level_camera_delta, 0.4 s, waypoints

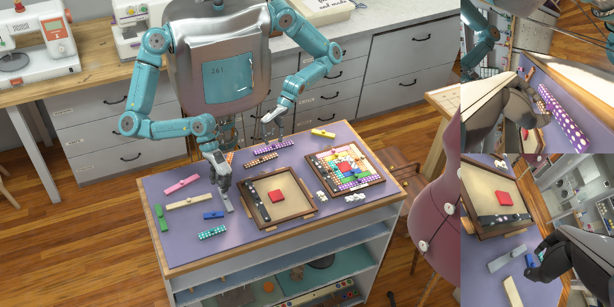R -80 1197 1018, -19 97 -14, 66 2 -75, 22, tips 15 21 124, 15 73 126, 7 43 74. L 126 1239 1279, 12 84 -53, 97 0 23, 23, tips 15 -21 125, 15 -73 125, 6 -44 75. Base. Camera 1293, -2 71 70, 100 3 0

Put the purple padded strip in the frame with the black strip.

R565517494530522463500t500500500i500499500m500500500 L500500500500500500501t500500500i500500500m500500500 B500500500
